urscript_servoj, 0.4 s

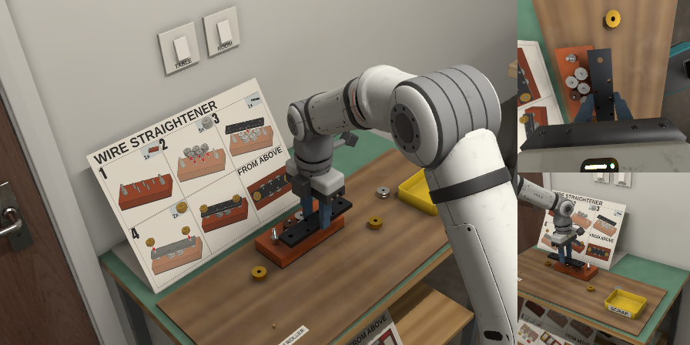R joints 39 34 88 0 56 -108, 521 -374 105, 1 -1 -100, -93 37 -2, 36. Torso joints 436. Camera 147 405 825, 44 -69 -57, -88 -47 -10
servoj([0.6808, 0.5990, 1.5387, -0.0024, 0.9861, -1.8762])
rq_move(172)
set_torso([0.436])

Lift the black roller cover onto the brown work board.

servoj([0.6932, 0.6037, 1.7109, -0.0077, 0.8229, -1.8851])
rq_move(195)
